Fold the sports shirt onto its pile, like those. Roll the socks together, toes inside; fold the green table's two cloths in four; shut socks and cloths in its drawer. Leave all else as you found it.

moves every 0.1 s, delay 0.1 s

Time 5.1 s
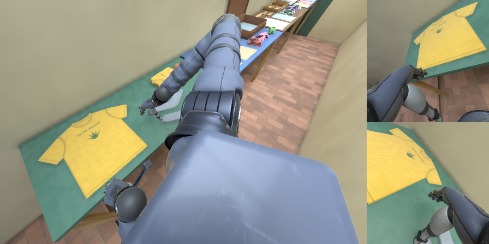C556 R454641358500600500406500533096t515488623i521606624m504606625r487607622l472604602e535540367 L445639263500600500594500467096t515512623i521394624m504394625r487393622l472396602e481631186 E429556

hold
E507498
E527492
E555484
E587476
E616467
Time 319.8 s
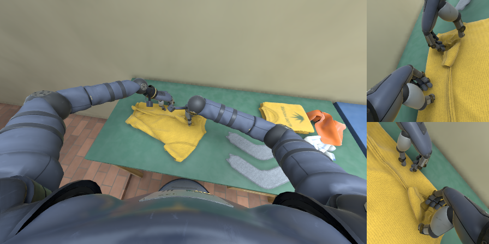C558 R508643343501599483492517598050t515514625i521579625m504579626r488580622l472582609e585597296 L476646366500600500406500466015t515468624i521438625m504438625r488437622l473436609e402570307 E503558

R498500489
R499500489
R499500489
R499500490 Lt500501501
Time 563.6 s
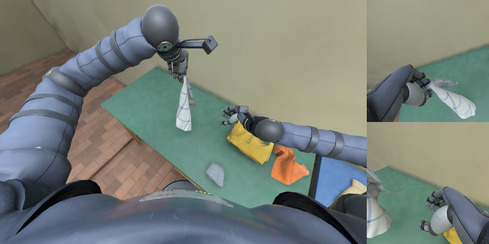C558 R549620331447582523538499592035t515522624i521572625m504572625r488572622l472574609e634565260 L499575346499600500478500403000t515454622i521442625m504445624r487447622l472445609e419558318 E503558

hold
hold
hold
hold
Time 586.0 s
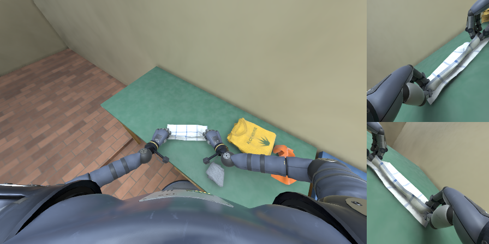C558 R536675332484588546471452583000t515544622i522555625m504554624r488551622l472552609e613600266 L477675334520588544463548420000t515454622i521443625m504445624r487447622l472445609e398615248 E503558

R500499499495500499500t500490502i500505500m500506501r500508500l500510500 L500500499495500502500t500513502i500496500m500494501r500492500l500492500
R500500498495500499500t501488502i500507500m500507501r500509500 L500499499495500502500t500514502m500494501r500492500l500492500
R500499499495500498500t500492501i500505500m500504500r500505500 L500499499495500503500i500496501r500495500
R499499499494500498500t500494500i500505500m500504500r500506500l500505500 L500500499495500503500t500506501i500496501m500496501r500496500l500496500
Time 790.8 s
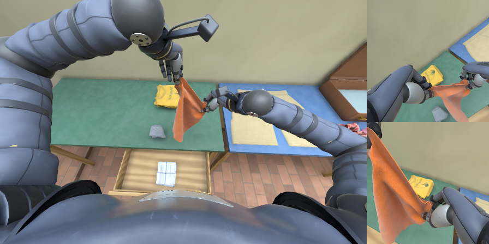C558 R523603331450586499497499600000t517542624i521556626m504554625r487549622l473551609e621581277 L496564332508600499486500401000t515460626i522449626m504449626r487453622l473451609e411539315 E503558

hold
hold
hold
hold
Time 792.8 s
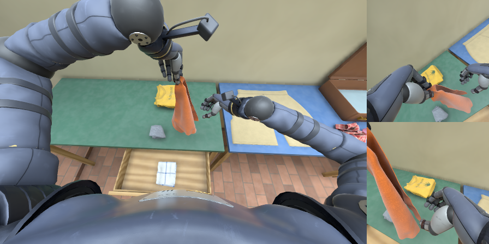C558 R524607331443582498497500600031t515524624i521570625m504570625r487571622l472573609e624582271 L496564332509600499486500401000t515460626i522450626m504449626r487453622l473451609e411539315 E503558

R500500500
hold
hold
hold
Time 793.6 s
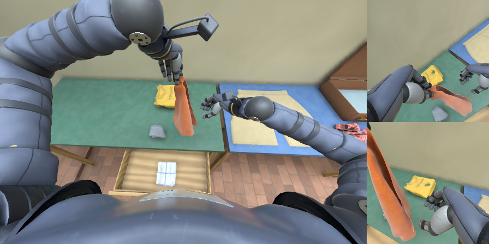C558 R524607331443582498497500600032t515523624i521570625m504571625r487572622l472573609e624582270 L496564332509600499486500401000t515460626i522450626m504449626r487453622l473451609e411539315 E503558

hold
hold
hold
hold
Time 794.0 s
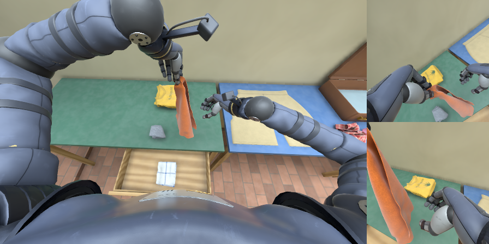C558 R524607331443582498497500600032t515523624i521570625m504571625r487572622l472573609e624582271 L496564332509600499486500401000t515460626i522450626m504449626r487453622l473451609e411539315 E503558

hold
hold
hold
hold
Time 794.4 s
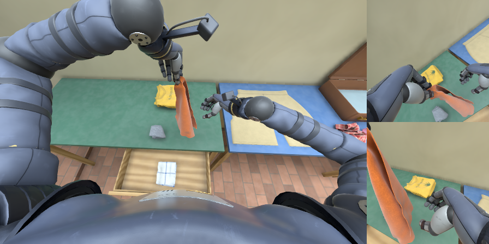C558 R524607331443582498497500600032t515523624i521570625m504571625r487572622l472573609e624582271 L496564332509600499486500401000t515460626i522450626m504449626r487453622l473451609e411539315 E503558

hold
hold
hold
hold
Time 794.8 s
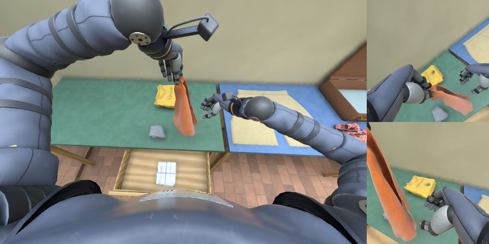C558 R524607331443582498497500600032t515523624i521570625m504571625r487572622l472573609e624582271 L496564332509600499486500401000t515460626i522450626m504449626r487453622l473451609e411539315 E503558

hold
hold
hold
hold
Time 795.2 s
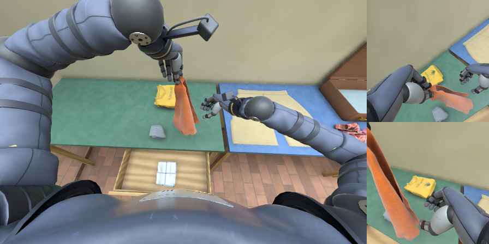C558 R524607331443582498497500600032t515523624i521570625m504571625r487572622l472573609e624582271 L496564332509600499486500401000t515460626i522450626m504449626r487453622l473451609e411539315 E503558

hold
hold
hold
hold
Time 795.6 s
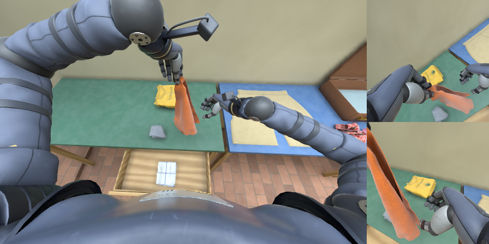C558 R524607331443582498497500600032t515523624i521570625m504571625r487572622l472573609e624582271 L496564332509600499486500401000t515460626i522450626m504449626r487453622l473451609e411539315 E503558

hold
hold
hold
hold
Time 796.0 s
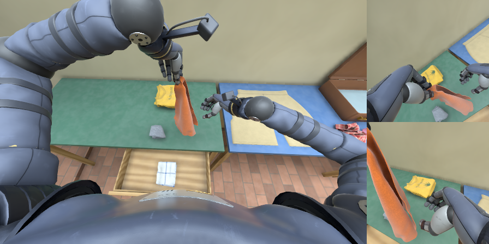C558 R524607331443582498497500600032t515523624i521570625m504571625r487572622l472573609e624582271 L496564332509600499486500401000t515460626i522450626m504449626r487453622l473451609e411539315 E503558

hold
hold
hold
hold
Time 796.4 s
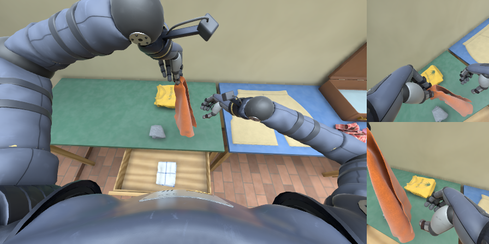C558 R524607331443582498497500600032t515523624i521570625m504571625r487572622l472573609e624582271 L496564332509600499486500401000t515460626i522450626m504449626r487453622l473451609e411539315 E503558

hold
hold
hold
hold
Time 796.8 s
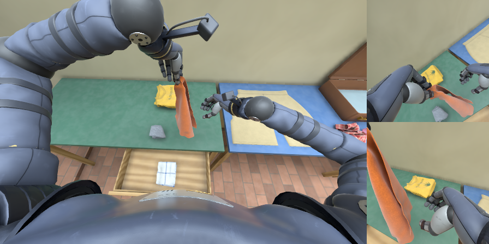C558 R524607331443582498497500600032t515523624i521570625m504571625r487572622l472573609e624582271 L496564332509600499486500401000t515460626i522450626m504449626r487453622l473451609e411539315 E503558

hold
R503505495500504502500t500501500i500499500m500499500r500498500l500499500
R506510491500509503500t500504500i500498500r500497500l500498500
R507512488500511504500t500502500m500498500
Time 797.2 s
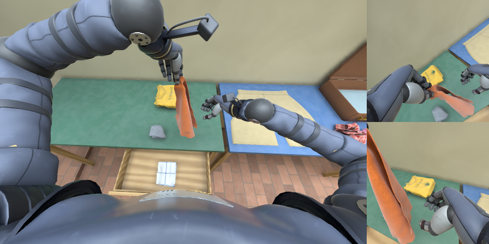C558 R525608330441581501501500600032t515523624i521570625m504570625r487571622l472573609e624582269 L496564332509600499486500401000t515460626i522450626m504449626r487453622l473451609e411539315 E503558

R506512488501511504500t500505500i500498500m500499500r500498500l500498500
R506512488501511504500t500501500m500498500
R505511489500511504500t500503500i500498500m500499500r500499500l500498500
R500510489500510504500t500499500m500498500
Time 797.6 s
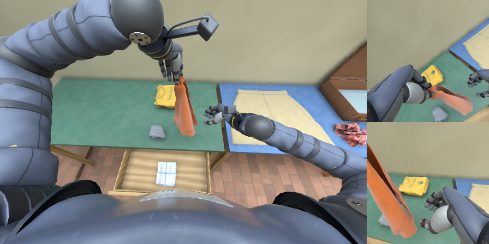C558 R527613325437577511517499599026t515527624i521568625m504568625r487568622l472570609e626587261 L496564332509600499486500401000t515460626i522450626m504449626r487453622l473451609e411539315 E503558

R494509489501508504500t500504499i500498499m500499500r500499500
R491509489501507504500t500499500i500499500m500498500
R490509489501507504500i500501500m500501500r500499500l501499500
R491509489501507503500t500502500i500499500m500499500
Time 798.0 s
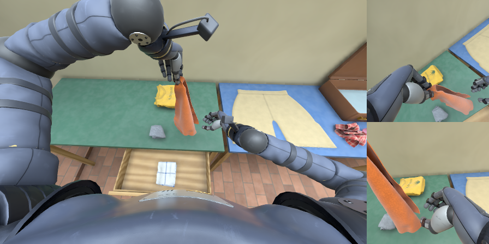C558 R525617321435573520529500596023t515529624i521566625m504567625r487567622l472569609e623593256 L496564332509600499486500401000t515460626i522450626m504449626r487453622l473451609e411539315 E503558

R492508490501506503500t500499500i500501500m500501500
R494504493501504502500t500504499i500498500m500498500
Rt500499500i500500501m500499500
hold
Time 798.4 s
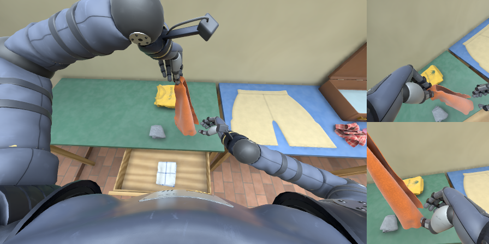C558 R522619318434570526536500593022t515530624i521566625m504566625r487567622l473568609e619601252 L496564332509600499486500401000t515460626i522450626m504449626r487453622l473451609e411539315 E503558

hold
hold
Ri500500499
hold
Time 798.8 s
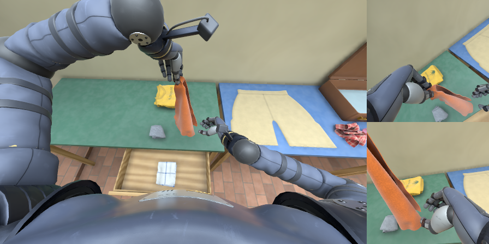C558 R522619318434570526536500593023t515528624i521566626m504566625r487567622l473568609e618601252 L496564332509600499486500401000t515460626i522450626m504449626r487453622l473451609e411539315 E503558

hold
hold
hold
hold
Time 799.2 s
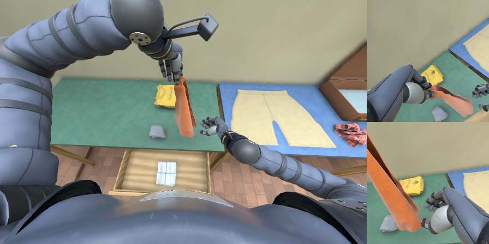C558 R522619318434570526536500593023t515528624i521566625m504566625r487567622l473568609e619601252 L496564332509600499486500401000t515460626i522450626m504449626r487453622l473451609e411539315 E503558

R500500500
hold
hold
hold
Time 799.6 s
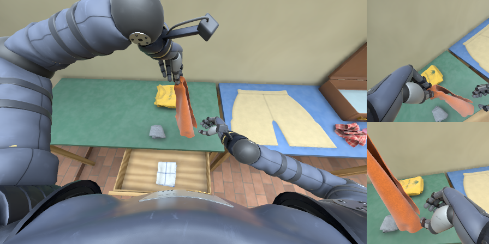C558 R522619318434570526536500593023t515528624i521566625m504566625r487567622l473568609e619601252 L496564332509600499486500401000t515460626i522450626m504449626r487453622l473451609e411539315 E503558

R496498503
R493497505
R491496506e492505513
R490496506
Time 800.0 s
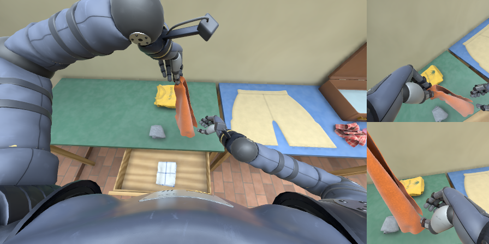C558 R520618319434570526536500593023t515528624i521566625m504566625r487567622l473568609e617602254 L496564332509600499486500401000t515460626i522450626m504449626r487453622l473451609e411539315 E503558

R491496507
R491496507
R492496506
R492496505
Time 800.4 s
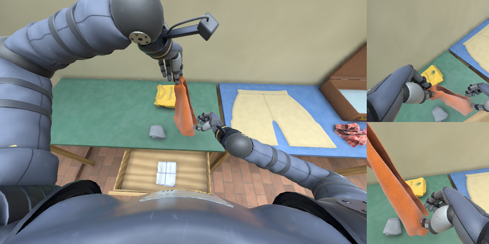C558 R516617322434571526536500593023t515528624i521566625m504566625r487567622l473568609e613604259 L496564332509600499486500401000t515460626i522450626m504449626r487453622l473451609e411539315 E503558

R495497504
R498499501
hold
hold
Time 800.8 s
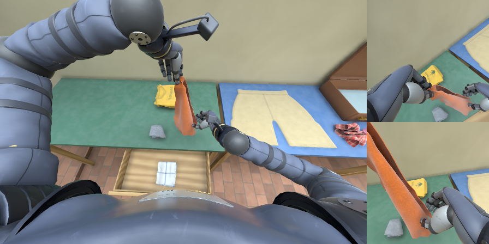C558 R515616323434571526536500593023t515528624i521566625m504566625r487567622l473568609e610606261 L496564332509600499486500401000t515460626i522450626m504449626r487453622l473451609e411539315 E503558

hold
hold
hold
hold
hold
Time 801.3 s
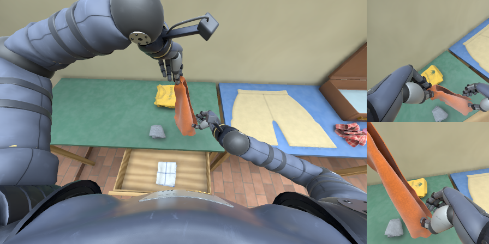C558 R515616323434570526536500593023t515528624i521566625m504566625r487567622l473568609e610606261 L496564332509600499486500401000t515460626i522450626m504449626r487453622l473451609e411539315 E503558

hold
hold
hold
hold
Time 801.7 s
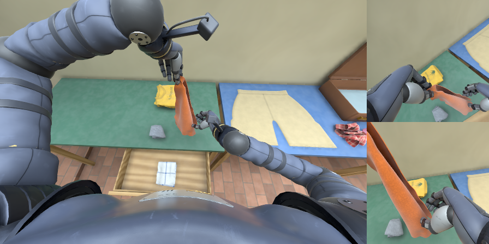C558 R515616323434570526536500593023t515528624i521566625m504566625r487567622l473568609e610606261 L496564332509600499486500401000t515460626i522450626m504449626r487453622l473451609e411539315 E503558

hold
hold
hold
R501502501r500499500
R503504501t500502500i500499500l500499500
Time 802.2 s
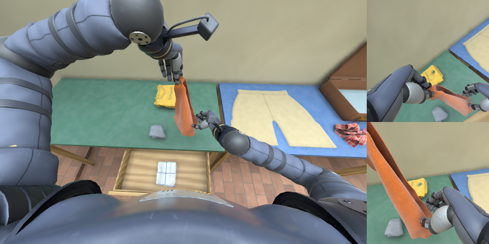C558 R515616323434570526536500593023t515528624i521566625m504566625r487567622l473568609e610606261 L496564332509600499486500401000t515460626i522450626m504449626r487453622l473451609e411539315 E503558

R504505501t501508498i500497499m500498499r500495500l500495500
R504505501i500496499
R502504502t500499500i500501500m500501500r500496500
R499503502t500499500i500500501m500500501
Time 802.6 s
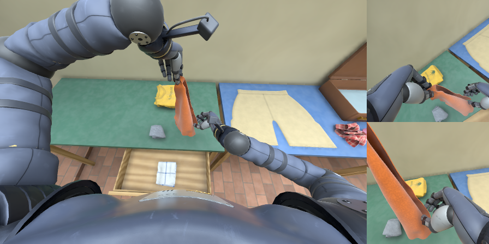C558 R516618324434571526536500593014t516535622i521563624m504564624r487562622l473564609e612605260 L496564332509600499486500401000t515460626i522450626m504449626r487453622l473451609e411539315 E503558

R498502502t499496502m500498501
R498502502t499500501i500497500m500496500
R498502501i500499500m500499500
R499501500t500508498i500496499m500498499r500497500l500497500
